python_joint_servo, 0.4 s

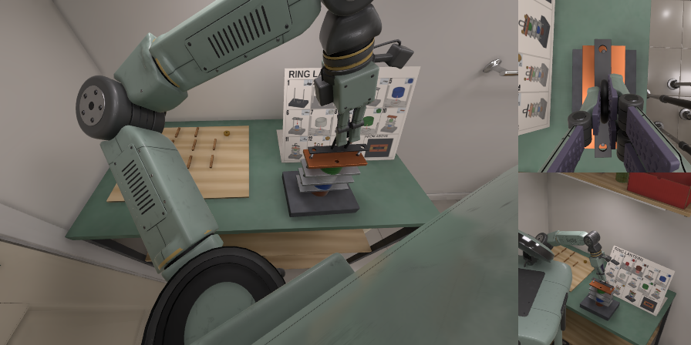R joints -14 108 50 117 55 92 -5, 397 -329 245, -14 -34 -93, -92 38 0, 6. Torso joints 620. Base. Head -27 52. Camera 223 -34 482, 55 -28 -79, -45 -89 0
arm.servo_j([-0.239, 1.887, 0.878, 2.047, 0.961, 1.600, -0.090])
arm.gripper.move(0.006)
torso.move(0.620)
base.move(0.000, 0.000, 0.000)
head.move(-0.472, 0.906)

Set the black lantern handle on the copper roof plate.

arm.servo_j([-0.234, 1.878, 0.887, 2.039, 0.954, 1.605, -0.080])
arm.gripper.move(0.000)
